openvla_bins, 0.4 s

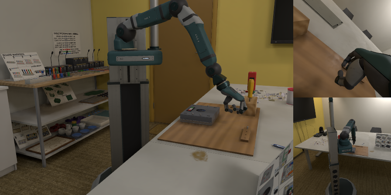R 424 81 1183, -1 97 24, 85 13 -51, 7, tips 18 31 106, 18 63 108, 6 43 74. Base. Camera 416, -1 -97 -22

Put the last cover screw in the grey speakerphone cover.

148 145 80 131 140 134 20 128 128 128 128 128 128 128 128 128 128 128 128
